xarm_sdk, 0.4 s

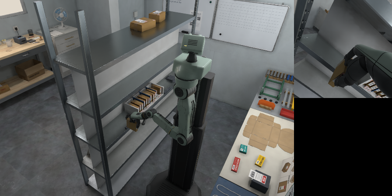R 57 -455 121, 0 -25 -97, 8 -96 25, 66, tips 18 10 151, 27 50 77, 4 139 148, -13 45 71. Base. Camera 1168 442 1440, -67 -45 -58, -56 83 1
arm.set_servo_cartesian([56.9, -455.4, 121.2, 165.4, 1.0, 4.8])
arm.set_gripper_position(485)
arm.move_thumb(17.9, 10.0, 150.7)
arm.move_index(27.5, 50.5, 77.2)
arm.move_middle(3.6, 139.3, 147.8)
arm.move_ring(-13.3, 45.0, 70.5)
base.move(0.0, 0.0, 0.0)

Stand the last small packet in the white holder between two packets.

arm.set_servo_cartesian([57.1, -455.5, 121.7, 165.4, 1.0, 4.7])
arm.set_gripper_position(379)
arm.move_thumb(17.7, 21.2, 150.6)
arm.move_index(27.1, 49.7, 77.7)
arm.move_middle(4.3, 130.1, 150.6)
arm.move_ring(-13.3, 45.4, 71.1)
base.move(-14.3, 0.0, 0.0)
